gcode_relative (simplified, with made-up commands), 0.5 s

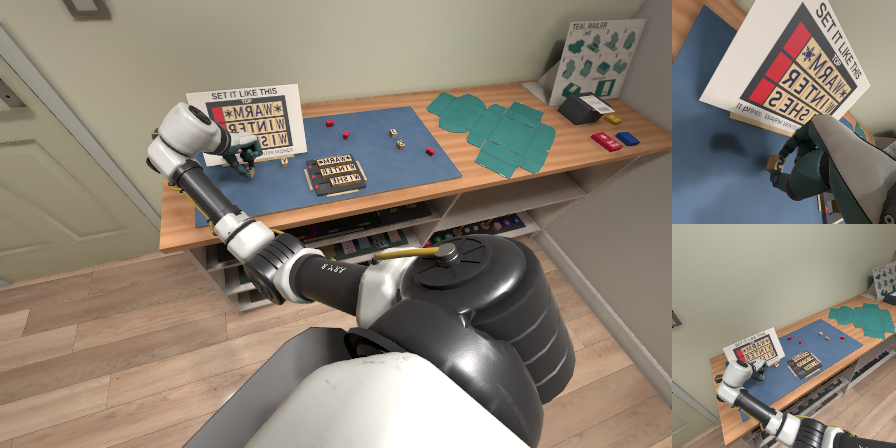R 583 -299 48, -21 -14 -97, 55 -84 0, 8, tips 15 31 124, 15 64 125, 6 44 70, -10 41 62, -21 40 56. Base. Head -47 52. Camera 92 -57 567, 34 -45 -83, -73 -68 7

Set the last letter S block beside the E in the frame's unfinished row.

G91 G1 X-80.1 Y-63.2 Z17.8 A-0.1 B0.2 C13.1 S0.0
M100 (middle) 0.1 0.1 -3.4
M100 (ring) 0.1 0.8 -3.9
M100 (little) -0.9 1.2 -2.6
